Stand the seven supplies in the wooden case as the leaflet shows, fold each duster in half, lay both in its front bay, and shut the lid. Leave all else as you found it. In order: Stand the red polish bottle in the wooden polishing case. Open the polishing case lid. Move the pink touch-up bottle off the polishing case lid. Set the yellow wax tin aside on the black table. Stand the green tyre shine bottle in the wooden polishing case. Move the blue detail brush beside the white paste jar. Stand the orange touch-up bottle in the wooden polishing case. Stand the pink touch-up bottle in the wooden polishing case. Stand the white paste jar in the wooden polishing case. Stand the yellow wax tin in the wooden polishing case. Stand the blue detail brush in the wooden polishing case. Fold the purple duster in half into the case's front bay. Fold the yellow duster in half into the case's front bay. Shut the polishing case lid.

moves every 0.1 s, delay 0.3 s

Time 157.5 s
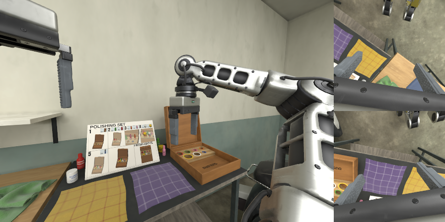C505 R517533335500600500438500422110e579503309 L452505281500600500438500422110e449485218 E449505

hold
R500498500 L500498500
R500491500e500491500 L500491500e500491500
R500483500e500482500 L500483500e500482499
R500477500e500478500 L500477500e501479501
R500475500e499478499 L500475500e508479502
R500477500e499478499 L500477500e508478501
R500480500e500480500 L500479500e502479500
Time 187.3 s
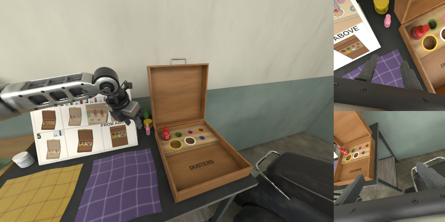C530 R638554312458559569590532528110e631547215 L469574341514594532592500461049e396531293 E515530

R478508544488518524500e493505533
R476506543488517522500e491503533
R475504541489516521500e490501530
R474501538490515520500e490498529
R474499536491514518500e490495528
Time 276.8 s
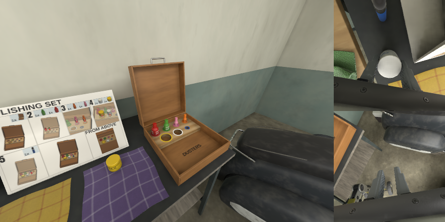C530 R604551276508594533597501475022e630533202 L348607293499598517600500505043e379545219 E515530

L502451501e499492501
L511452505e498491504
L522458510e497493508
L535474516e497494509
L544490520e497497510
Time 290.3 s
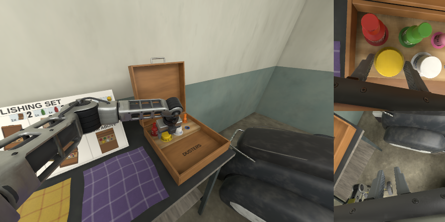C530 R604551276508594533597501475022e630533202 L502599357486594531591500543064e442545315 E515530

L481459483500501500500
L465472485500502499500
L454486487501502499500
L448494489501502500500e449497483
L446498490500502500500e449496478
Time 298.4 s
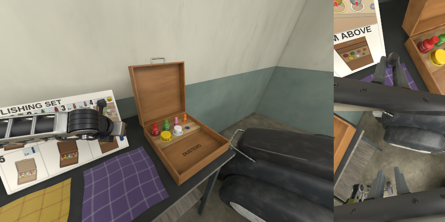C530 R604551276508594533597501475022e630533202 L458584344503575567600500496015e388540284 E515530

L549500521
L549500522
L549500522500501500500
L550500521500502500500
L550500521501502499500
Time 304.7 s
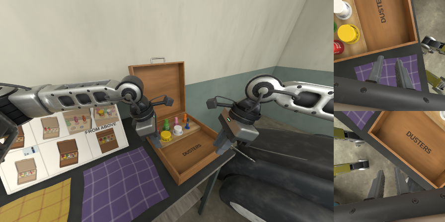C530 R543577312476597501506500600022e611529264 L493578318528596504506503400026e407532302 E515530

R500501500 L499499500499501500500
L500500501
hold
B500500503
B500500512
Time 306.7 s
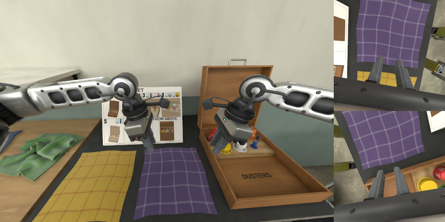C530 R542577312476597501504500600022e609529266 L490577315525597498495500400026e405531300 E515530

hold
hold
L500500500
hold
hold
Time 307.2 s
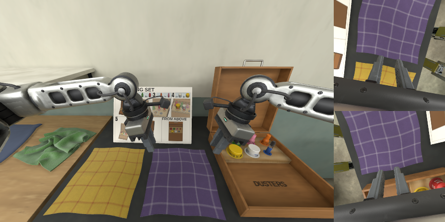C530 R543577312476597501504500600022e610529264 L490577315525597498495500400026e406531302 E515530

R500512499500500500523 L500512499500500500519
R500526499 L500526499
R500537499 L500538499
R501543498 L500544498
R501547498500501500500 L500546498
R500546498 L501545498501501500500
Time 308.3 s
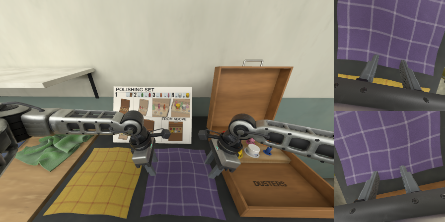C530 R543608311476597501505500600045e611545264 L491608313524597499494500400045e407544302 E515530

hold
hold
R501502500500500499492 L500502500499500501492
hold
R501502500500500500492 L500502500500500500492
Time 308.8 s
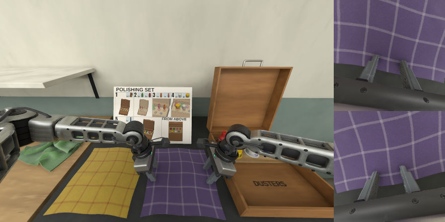C530 R543614311475597501505500600045e610547264 L490614314525597499494500400045e407546302 E515530

L500502500500500500492
R500502501500500500492 L500502499500500500492
hold
R501502501500500500492 L500502500499499500492
hold
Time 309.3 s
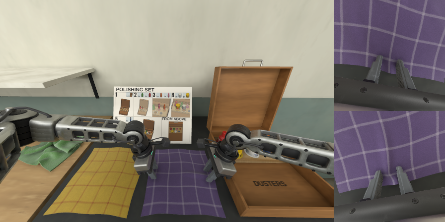C530 R543614311476597501505500600023e610547264 L490614314524597499494501400026e408546303 E515530

R501502500500500500493 L500502500500500500492
hold
R501502500500500499497 L500502500500500500496
Re500495501
R501502500500501500497 L499502500499500500497
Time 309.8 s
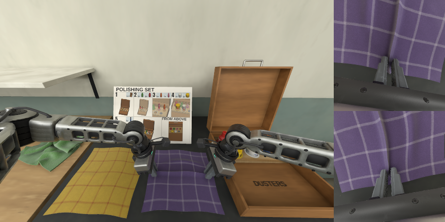C530 R543614311475597501505500600009e610547264 L491614314524597499494501400011e408546302 E515530

hold
hold
hold
R501492500 L500492500500500501500
R501480500 L500480500
R500468500 L500468500
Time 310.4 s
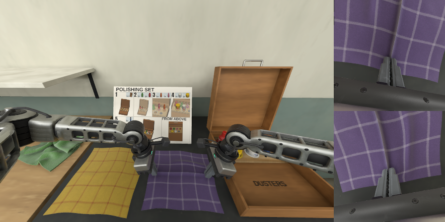C530 R543614311476597502506500600002e610546264 L491614314525597499494500400002e407546302 E515530

R500462500 L499462500
R501458500 L499459500
R501458500 L501458500
R503457500e499490500 L503457500e503480502
R506457501e501479497 L506457500e507479504
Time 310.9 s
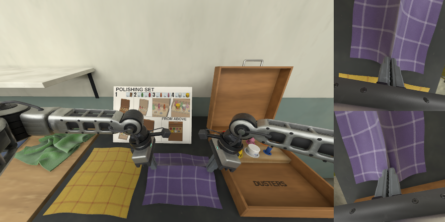C530 R543599311476597502506500600002e612538264 L491599314524597499494500400002e406539302 E515530

R511457501499499500500 L510457500e512480506
R515457502 L515458501500499500500e516480508
R525465502 L525465502
R535475503 L534474502
R543487504500499500500 L542486502500499500500
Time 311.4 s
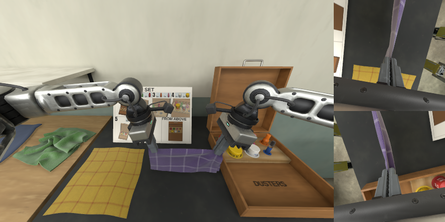C530 R546575311476597501505500600002e613528261 L494575314524597499495500400002e411529304 E515530

R546496504 L545496503
R547501504 L547501503
R547501504500500499500 L547502503500499500500
R547501504 L547503503
R547502504500499499500 L546503503
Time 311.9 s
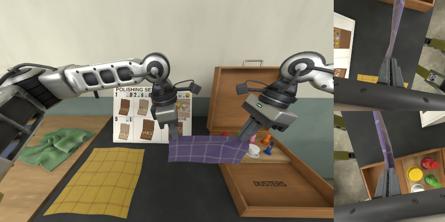C530 R570566313475597501504500600002e620528252 L518566315524597499496500400002e433523312 E515530

R547502504 L547502503
R547501504 L547502504501499499500e545496496
R547501503e503498493 L547502504
R547501503501499499500 L546502504
R547501504 L546502504500499500500
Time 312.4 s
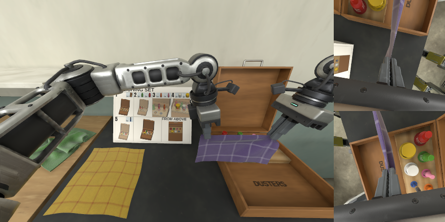C530 R593567315475597500503501600002e623530246 L541566316524597499497499400002e459522313 E515530

R546501504 L546502504
R540501503 L540502503
R531501503 L530502503
R517501502 L516501503
L505501502
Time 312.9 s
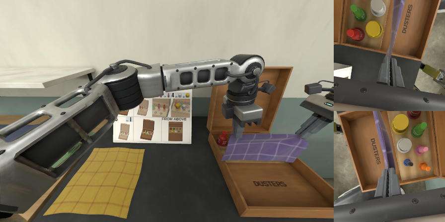C530 R619567317475597501502500600002e623529247 L566567317523597499498499400002e485523305 E515530

hold
R500499500
hold
hold
hold
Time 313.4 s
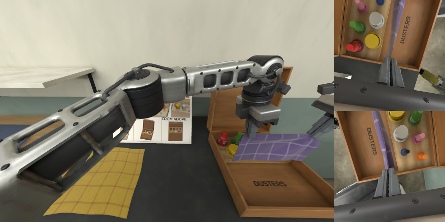C530 R625567317476597501502500600002e622529248 L573567318524597499498500400002e490523302 E515530

hold
hold
hold
hold
hold
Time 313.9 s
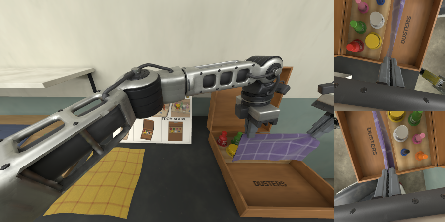C530 R625567317476597501502500600002e622529248 L573567318524597499498500400002e490523302 E515530

R500514502 L500513502
R501527503 L500527503
R501534503 L500534503
R500533499 L499533499
R500529489 L499528489
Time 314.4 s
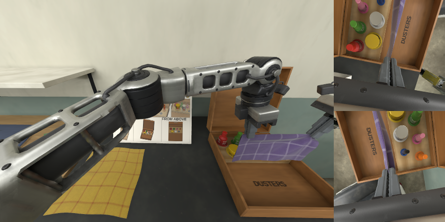C530 R625573318476597501502500600002e622531248 L573573319524597499498500400002e489526303 E515530

R501523479500500500500 L500523479
R500520474 L499521475
R500520474 L499520474
R500521475 L499521475
R500522476 L500523476
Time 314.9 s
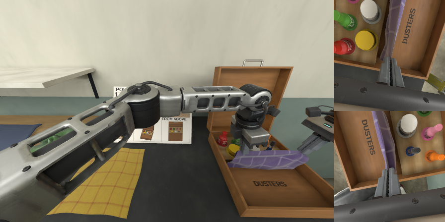C530 R625588311476597501502500600002e627538239 L572588311524597500498500400002e487533305 E515530

R500523477 L499523477
R500523477 L499523477
R500523478 L499524478
R501523478 L500523479
R501521480 L500521481
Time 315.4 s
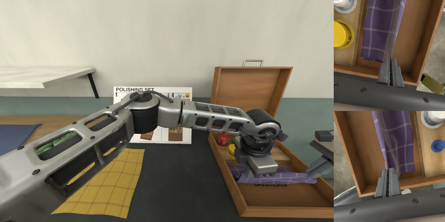C530 R624599299476597500501500600002e630541226 L572599299524597500499500400002e488538305 E515530

R500518483 L499517484
R500510490 L499510490
hold
hold
hold
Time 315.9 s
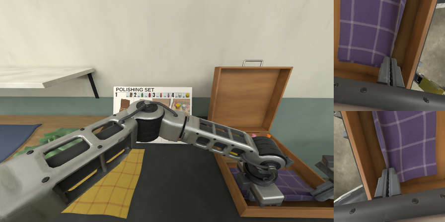C530 R624610289476597501502500600002e631543218 L572611289524597500498500400002e490542304 E515530

R500501500500500500514 L500501500500500500514
hold
L500500500
hold
hold
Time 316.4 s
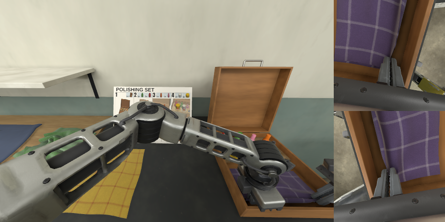C530 R624611288475597500502500600016e631543217 L572611289524597499498500400016e490542304 E515530

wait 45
R501498500 L500498500
R501486500 L500486500
R500472500 L500472500
R499461501 L499461500
R497457501e501489498 L497457501
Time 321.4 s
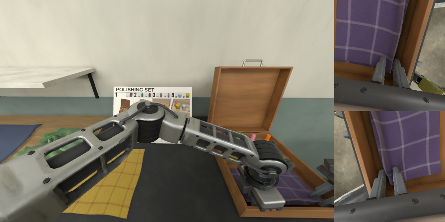C530 R625608288475597500502500600016e631542217 L572608289524597499498500400016e489541304 E515530

R485460502e501489500 L486460503
R472468504 L473469505
R461483506 L461483507
R454496507 L454495508
R450502507499501501500 L451502509500501499500
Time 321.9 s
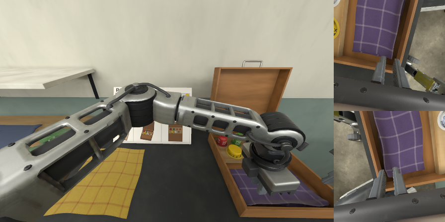C530 R616587290476597501502499600016e631538217 L564587290525597500498500400016e483530307 E515530

R450502508 L450503509
R450502508500500502500 L450503508
R451502508 L450503508
R451502507500501501500 L450503509499501500500
R450502507500501501500 L450503509499501499500
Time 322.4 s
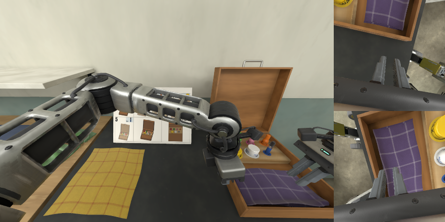C530 R589588294475597500502500600016e630539226 L537587295526597500498500400016e456528315 E515530

R450502508 L451503508
R451501508500501501500e489492533 L451503508500501500500
R451501507500501502500e486491534 L450503509
R451501507e483498535 L450502509
R451502507e478501535 L451502509500501500500
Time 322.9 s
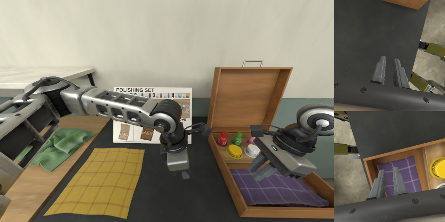C530 R564589298474596500504501600016e625539242 L512589299528596499496500400016e426531311 E515530

R451502508501500501500e475498535 L451502508500501499500e451505466
R450502508501501502500 L450502508e452505461
R451501507 L451502509e457507459
R451502507 L451503508499501500500e463508457
R451502508500500501500 L451502509e468506456
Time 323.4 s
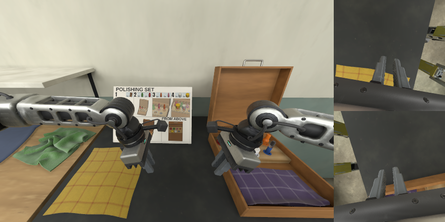C530 R534589302471596501505500600016e613537262 L482589305529596499495500400016e397534294 E515530

R451502508500501501500 L450502509500500500500
R451502507 L451502508500500499500
R451502507501500501500 L451502508500501499500
R451502507501500502500 L451502509
R451502508500501502500 L451502509
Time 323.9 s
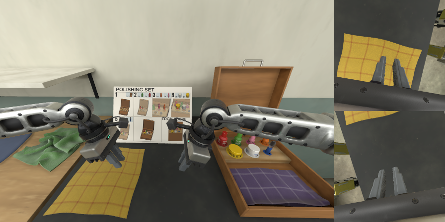C530 R509590306471596501506501600016e593537278 L457590309531595498495500400016e380537270 E515530

R451501508 L451502509500501500500
R451501507 L451502509
R452502507501501501500 L452502508e498504482
R459502507 L459502507500500499500e499505487
R470501505 L469501506
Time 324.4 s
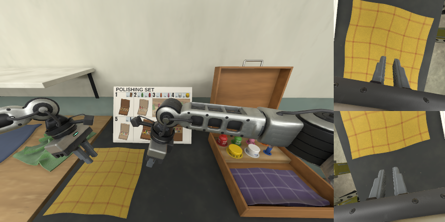C530 R479591310469595501507501600016e568538287 L427591314532595498493500400016e376539253 E515530

R484500503501500501500 L484500503
L495500500
R500500501500500501500 L500500500
hold
hold
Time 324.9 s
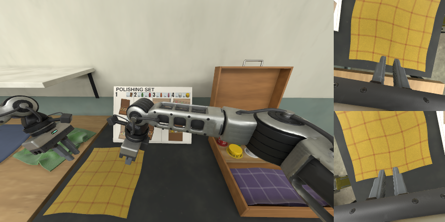C530 R468592312468595502507500600016e554539287 L416591316533594498493500400016e375540249 E515530

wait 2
R500510499500500500529 L500510499500500500529
R500521499500499500500 L499522498
R499531499 L499531497500499500500
R499535499500499500500 L499535496500498500500
R499533499 L499533497
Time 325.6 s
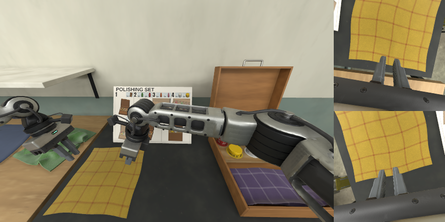C530 R468595312468595502507500600040e554541287 L416594316533595498493500400040e375540249 E515530

R500527499500499500500 L499527499
R500521500 L499520500
R500515500 L499514500
R500508500 L500508500
hold
